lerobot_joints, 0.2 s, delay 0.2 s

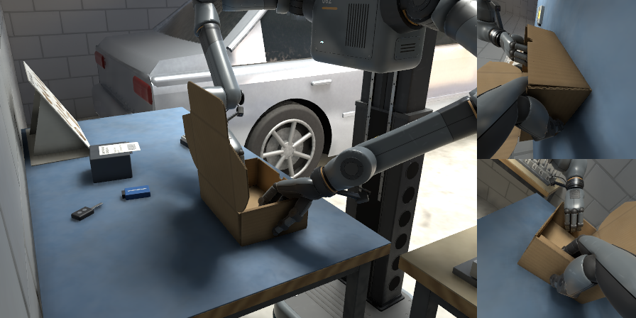R joints 83 50 -121 110 70 -2 4, 458 -32 842, 0 7 -100, 15 99 7, 4, tips 16 43 121, 25 63 123, 6 65 122, -14 65 120. L joints 16 72 -63 112 36 -4 -35, 496 205 825, 62 -1 -78, -4 100 -5, 5, tips 13 -36 123, 24 -56 123, 6 -59 124, -14 -62 121. Torso joints 727. Base. Camera 975 833 1306, -49 -79 -38, -85 53 -1
{"right_j1.pos": 82.8, "right_j2.pos": 50.3, "right_j3.pos": -121.3, "right_j4.pos": 110.2, "right_j5.pos": 70.0, "right_j6.pos": -2.0, "right_j7.pos": 4.0, "right_grip.pos": 4, "right_thumb_x.pos": 16.4, "right_thumb_y.pos": 43.3, "right_thumb_z.pos": 120.9, "right_index_x.pos": 25.0, "right_index_y.pos": 62.7, "right_index_z.pos": 123.2, "right_middle_x.pos": 5.6, "right_middle_y.pos": 64.7, "right_middle_z.pos": 121.8, "right_ring_x.pos": -14.3, "right_ring_y.pos": 65.4, "right_ring_z.pos": 119.9, "left_j1.pos": 16.1, "left_j2.pos": 71.7, "left_j3.pos": -62.8, "left_j4.pos": 112.3, "left_j5.pos": 36.0, "left_j6.pos": -4.5, "left_j7.pos": -34.9, "left_grip.pos": 5, "left_thumb_x.pos": 12.8, "left_thumb_y.pos": -36.3, "left_thumb_z.pos": 122.9, "left_index_x.pos": 24.3, "left_index_y.pos": -55.8, "left_index_z.pos": 123.5, "left_middle_x.pos": 5.6, "left_middle_y.pos": -59.0, "left_middle_z.pos": 123.8, "left_ring_x.pos": -13.9, "left_ring_y.pos": -61.6, "left_ring_z.pos": 120.8, "t1.pos": 726.6, "forward.pos": 0.0, "left.pos": 0.0, "turn_left.pos": 0.0}

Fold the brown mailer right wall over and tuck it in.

{"right_j1.pos": 84.9, "right_j2.pos": 47.7, "right_j3.pos": -122.3, "right_j4.pos": 109.5, "right_j5.pos": 71.0, "right_j6.pos": -5.9, "right_j7.pos": 5.0, "right_grip.pos": 0, "right_thumb_x.pos": 22.4, "right_thumb_y.pos": 68.5, "right_thumb_z.pos": 108.9, "right_index_x.pos": 24.0, "right_index_y.pos": 48.9, "right_index_z.pos": 118.3, "right_middle_x.pos": 5.6, "right_middle_y.pos": 59.8, "right_middle_z.pos": 119.8, "right_ring_x.pos": -14.3, "right_ring_y.pos": 62.4, "right_ring_z.pos": 118.9, "left_j1.pos": 13.9, "left_j2.pos": 71.2, "left_j3.pos": -60.6, "left_j4.pos": 112.4, "left_j5.pos": 34.6, "left_j6.pos": -4.2, "left_j7.pos": -35.4, "left_grip.pos": 12, "left_thumb_x.pos": 12.7, "left_thumb_y.pos": -32.7, "left_thumb_z.pos": 122.1, "left_index_x.pos": 24.4, "left_index_y.pos": -59.9, "left_index_z.pos": 123.3, "left_middle_x.pos": 5.6, "left_middle_y.pos": -63.4, "left_middle_z.pos": 123.6, "left_ring_x.pos": -14.0, "left_ring_y.pos": -66.0, "left_ring_z.pos": 120.8, "t1.pos": 726.2, "forward.pos": 0.0, "left.pos": 0.0, "turn_left.pos": 0.0}
